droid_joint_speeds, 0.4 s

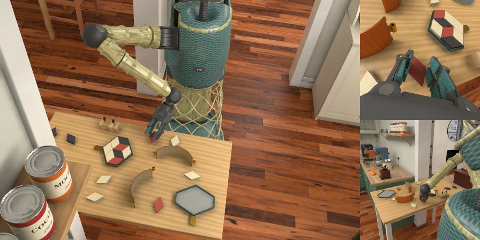R joints 130 39 41 135 63 81 134, 632 -248 933, 51 -43 -74, -64 -77 0, 41. Torso joints 583. Camera 1868 -182 2456, -66 4 -75, 0 100 5

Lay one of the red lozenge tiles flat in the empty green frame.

[0.17, -0.07, 0.17, -0.19, 0.27, -0.09, -0.37, 0.72, -0.001]
